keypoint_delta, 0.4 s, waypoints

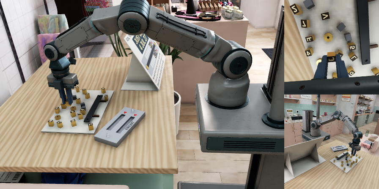R -347 553 953, -1 100 -1, 97 0 -25, 17. Base. Camera 629, -3 49 87, 100 6 0

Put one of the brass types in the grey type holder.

R660494464511500503494499497 B500500500
